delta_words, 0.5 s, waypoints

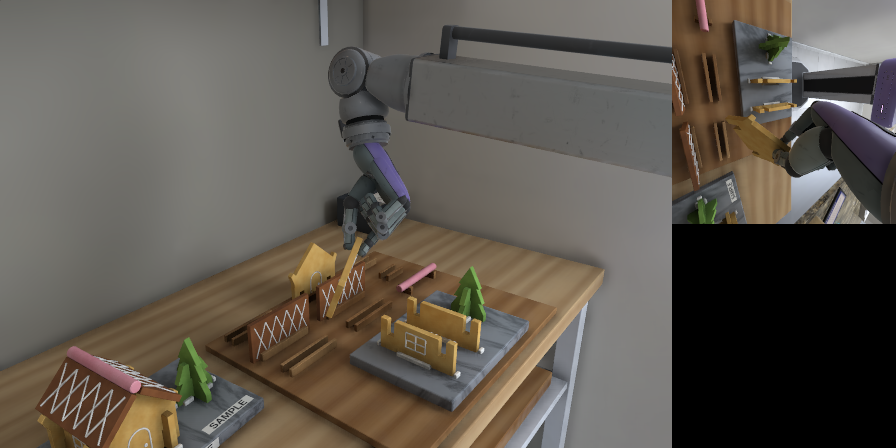R 22 307 700, -51 77 -38, 86 49 -16, 0, tips 16 40 122, 16 59 122, 7 32 70, -8 29 64, -17 31 56. Base. Camera 506, -1 37 93, 100 2 0

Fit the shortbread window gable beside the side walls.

R right 9 up 4 away 3 tipaway 7 ccw 21 tipright 1t502511496i501492498m500500500r500500499l501500501 B500500500
